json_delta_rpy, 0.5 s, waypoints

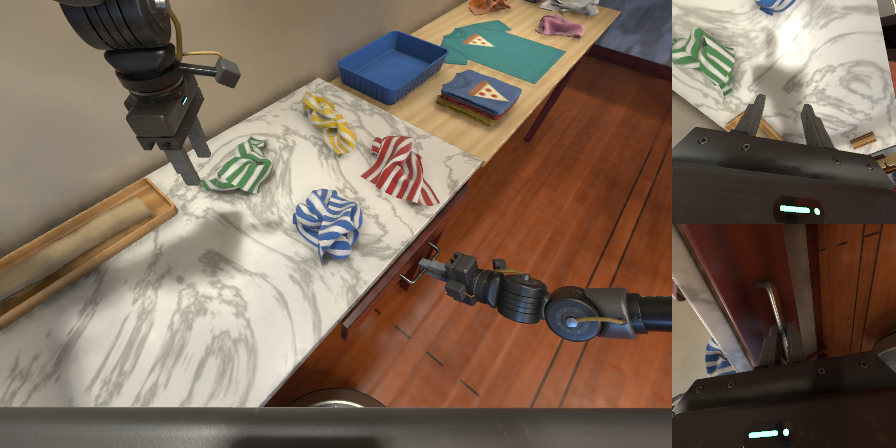R 467 -214 739, 58 64 -50, -34 -37 -86, 10. L 474 215 1062, 0 0 -100, -100 1 0, 51. Base. Head 0 54. Camera 124 0 1393, 58 0 -81, 0 -100 0

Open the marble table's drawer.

{"right": {"position": {"x": -11.0, "y": -11.7, "z": 1.8}, "rotation": {"roll": 0.3, "pitch": 0.1, "yaw": 0.3}, "grip": 0.00}, "left": {"position": {"x": -0.9, "y": -0.1, "z": 0.4}, "rotation": {"roll": 0.0, "pitch": -0.5, "yaw": 0.0}, "grip": 0.47}, "head": {"pan": 0.1, "tilt": 0.0}}
